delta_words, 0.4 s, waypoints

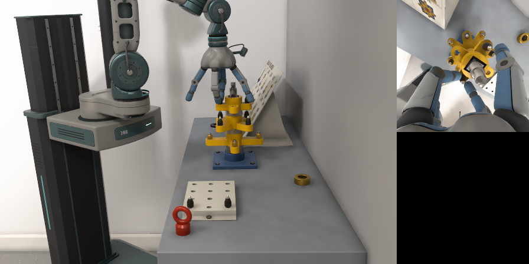R 55 266 1249, 0 100 0, -27 0 -96, 16, tips 0 -18 156, 98 0 156, 0 17 156, -100 0 155. Base. Camera 482, -1 29 96, 100 4 0

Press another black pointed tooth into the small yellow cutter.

R up 15 near 2 tipaway 0 open 7t500497501i515500491m500504501r484500490 B500500500
